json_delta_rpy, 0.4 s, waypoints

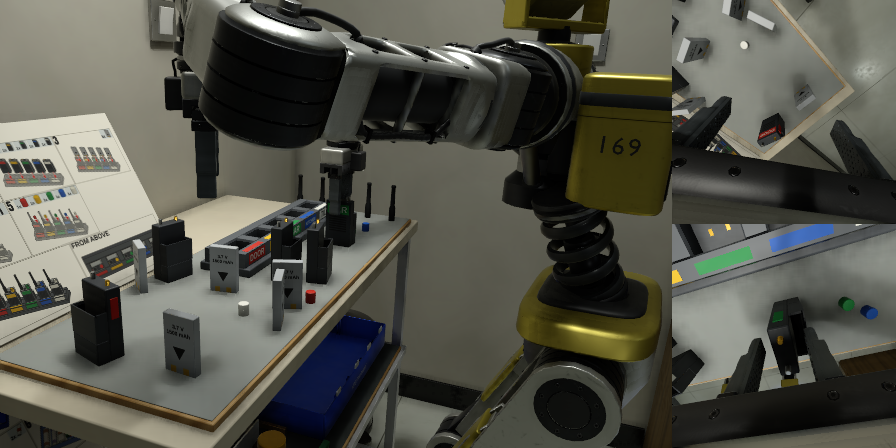R 429 -132 895, 0 0 -100, 13 -99 0, 44. L 350 335 1040, 0 0 -100, -64 76 0, 110. Base. Camera -106 835 1180, 47 -84 -28, -87 -50 4

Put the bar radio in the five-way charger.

{"right": {"position": {"x": 0.0, "y": -0.1, "z": 0.5}, "rotation": {"roll": 0.0, "pitch": -0.1, "yaw": 0.0}, "grip": 0.00}, "left": {"rotation": {"roll": 0.3, "pitch": 0.1, "yaw": -0.6}}}
